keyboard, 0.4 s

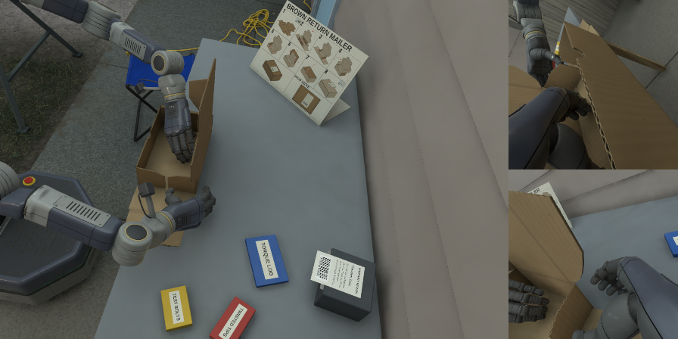R -49 791 544, -11 50 86, 99 0 13, 68, tips 15 6 124, 21 89 125, 4 88 125, -12 86 122, -28 89 109. L -73 830 728, 45 89 -8, 11 4 99, 89, tips 9 5 124, 16 -99 125, 4 -98 125, -12 -98 122, -28 -99 105. Base. Camera 1663, 12 77 62, 99 -15 0

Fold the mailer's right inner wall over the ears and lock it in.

R> a26 r7 s35 l1 x2 L> x1
